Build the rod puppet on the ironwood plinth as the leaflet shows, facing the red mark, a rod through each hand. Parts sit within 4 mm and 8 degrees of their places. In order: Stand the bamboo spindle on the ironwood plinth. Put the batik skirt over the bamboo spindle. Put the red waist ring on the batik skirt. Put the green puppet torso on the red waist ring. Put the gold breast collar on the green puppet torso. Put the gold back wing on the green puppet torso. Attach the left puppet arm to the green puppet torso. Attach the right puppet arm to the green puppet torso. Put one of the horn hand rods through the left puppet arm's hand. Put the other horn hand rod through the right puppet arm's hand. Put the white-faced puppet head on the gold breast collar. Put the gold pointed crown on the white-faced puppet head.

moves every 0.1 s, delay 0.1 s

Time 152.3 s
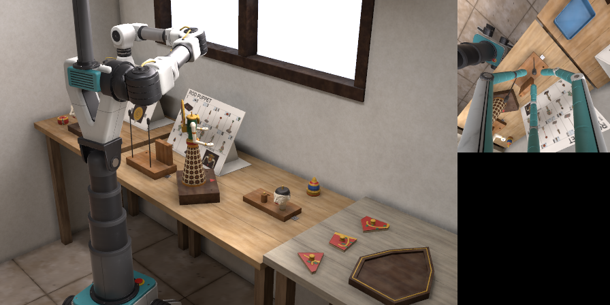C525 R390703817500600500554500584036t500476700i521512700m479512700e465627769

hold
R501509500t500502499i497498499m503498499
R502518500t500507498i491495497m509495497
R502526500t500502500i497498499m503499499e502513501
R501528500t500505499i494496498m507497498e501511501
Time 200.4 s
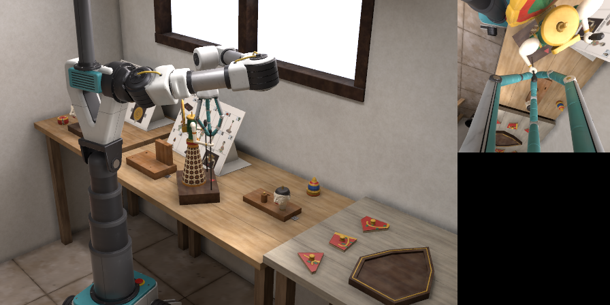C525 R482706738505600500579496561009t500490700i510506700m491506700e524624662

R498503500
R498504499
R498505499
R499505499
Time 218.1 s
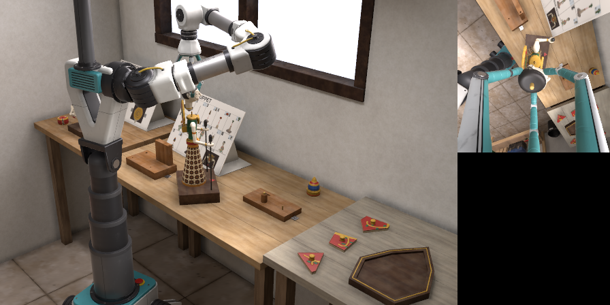C525 R463670751500600500596500473052t500467699i525515699m471517699e522613688

hold
R499500502
R500501504
R501502506
R502502506
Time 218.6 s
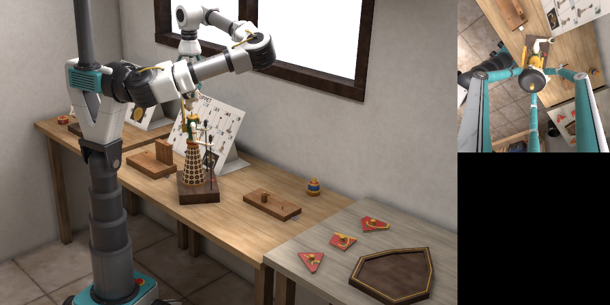C525 R464670752500600500596500473052t500467699i525515699m471517699e522613688

R502502506
R502502505m518488495
R501501505
R501502505
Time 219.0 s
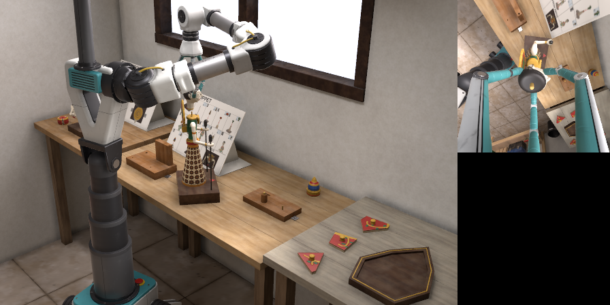C525 R465671754500600500596500473052t500467699i525515699m471517699e523614689

R500503504
R499504503
R499504501
R498503500
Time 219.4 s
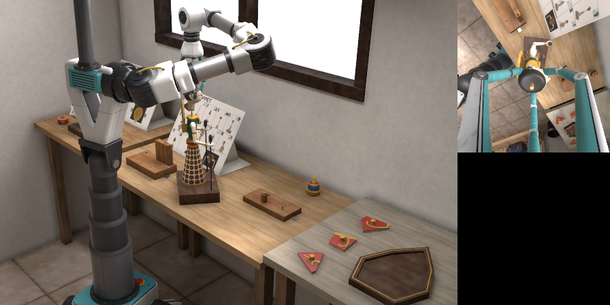C525 R465673755500600500596500473052t500467699i525515699m471517699e523615690

R498503500
R498502500
R498503500
R499503500
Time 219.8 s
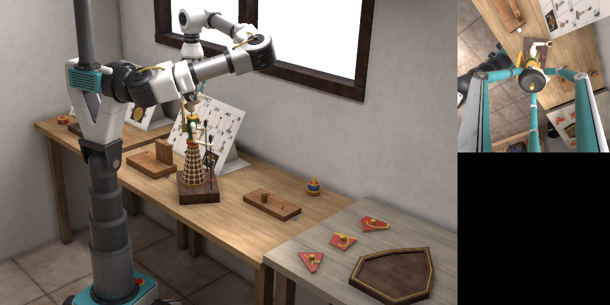C525 R465674756500600500596500473052t500467699i525515699m471517699e523615690

R499504499
R499505499
R499506499
R499506500
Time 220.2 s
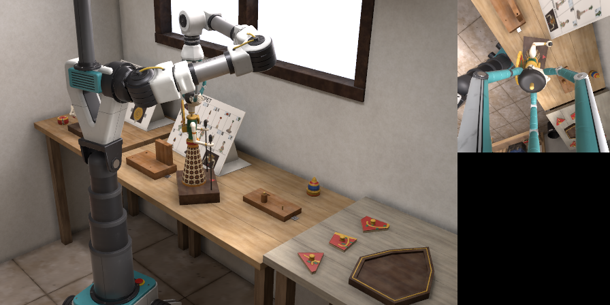C525 R466676755500600500596500474052t500467699i525515699m471517699e523616690

R499505500
R499503500
hold
R499500500
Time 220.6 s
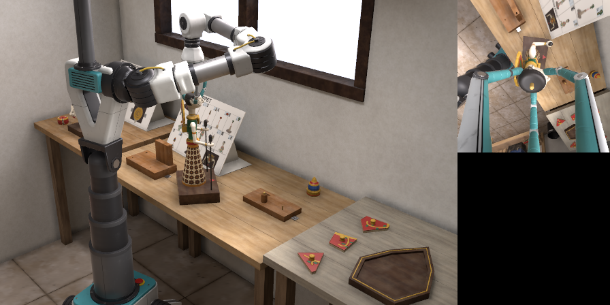C525 R466678755500600500596500473052t500467699i525515699m471517699e523617690

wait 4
Rt500510498i487493497m514491496
Rt500504499i495497499m505497499
Rt500499500i501500500m499500500
Rt500499500i501501500m499500500
Rt500498500i502501500m499501500
Rt500498500i502501500m499501500
Rt500495500i505503500m496502500
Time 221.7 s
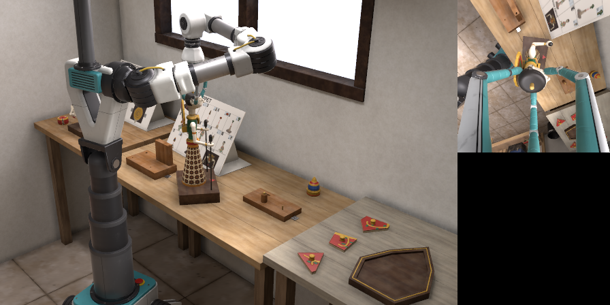C525 R466678756500600500596500473057t500464699i527517699m468518700e523617690

Rt500494500i508504500m495503500
Rt500496501
hold
hold
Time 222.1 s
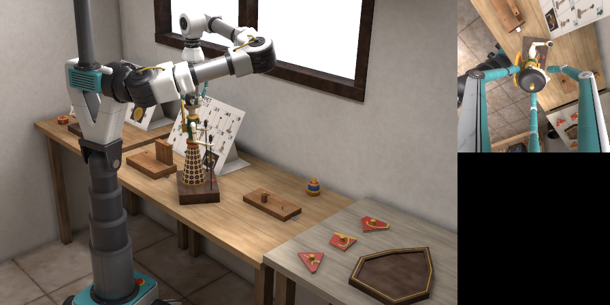C525 R466678756500600500596500473070t500458699i535520699m464521699e523617690

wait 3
Ri501500500
R498496500t500497500i504502500m497501500
R498483500t500496500m497502500
R498466500t500497500e497487495
R501446499e494479494
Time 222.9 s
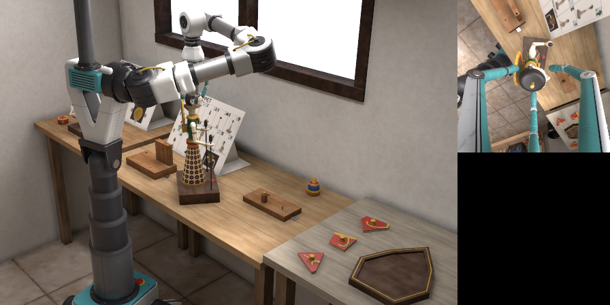C525 R466674756500600500596500473077t500455700i539522699m461523699e523615690

R507437499e494478491
R526448497e499491481
R546471496e503505473
R561500495
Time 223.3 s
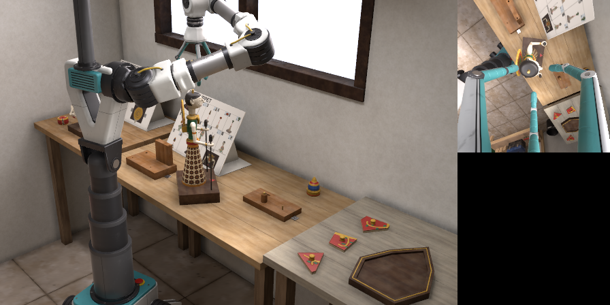C525 R471658756500600500596500473078t500455700i539522699m461523699e521610688

R567521495500499500500
R567534494
R566538495
R565538495
